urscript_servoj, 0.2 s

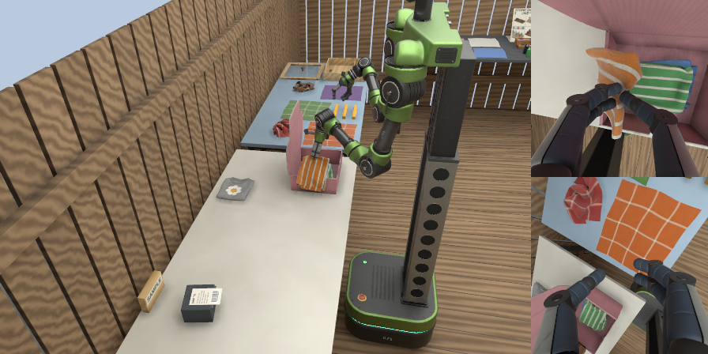R joints 68 12 108 60 -103 100, 380 -604 292, 37 -8 -92, -81 -51 -28, 40, tips 0 -29 146, 12 28 146, -12 28 147. L joints -44 9 101 14 -81 130, 445 -108 191, 22 17 -96, 2 -98 -17, 0, tips 0 8 145, 12 -6 147, -12 -11 144. Torso joints 757. Base. Camera 167 1668 1299, 24 -79 -56, -97 -25 -7
servoj([1.1934, 0.2058, 1.8935, 1.0553, -1.7935, 1.7441]) # right
rq_move(175) # right
set_thumb([0.000, -0.029, 0.146]) # right
set_index([0.012, 0.028, 0.146]) # right
set_middle([-0.012, 0.028, 0.147]) # right
servoj([-0.7605, 0.1551, 1.7711, 0.2385, -1.4135, 2.2771]) # left
rq_move(255) # left
set_thumb([0.000, 0.008, 0.145]) # left
set_index([0.012, -0.006, 0.147]) # left
set_middle([-0.012, -0.011, 0.144]) # left
set_torso([0.757])
set_base([0.000, 0.000, 0.0000])

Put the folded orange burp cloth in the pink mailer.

set_thumb([0.000, -0.029, 0.145]) # right
servoj([-0.8116, 0.2075, 1.6725, 0.1909, -1.3875, 2.3130]) # left
set_thumb([0.000, -0.016, 0.130]) # left
set_index([0.012, 0.015, 0.136]) # left
set_middle([-0.012, 0.002, 0.139]) # left
set_base([0.000, 0.000, -0.0001])
